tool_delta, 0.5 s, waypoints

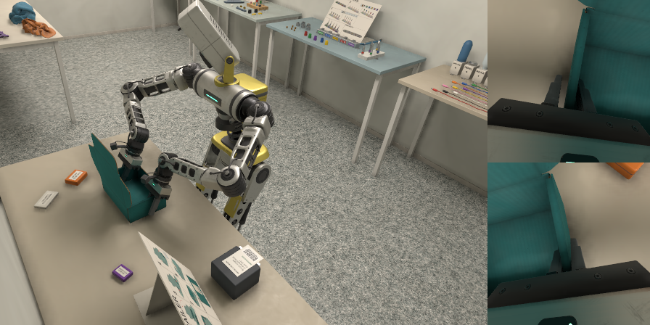R -448 1006 1232, -38 87 -31, -64 -1 77, 9. L -294 1006 1050, -33 87 -37, -62 9 78, 26. Base. Camera 1030, 4 58 81, 100 -7 0

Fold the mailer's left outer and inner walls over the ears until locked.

R498501502499501500495 L497501506501501499487 B500500500
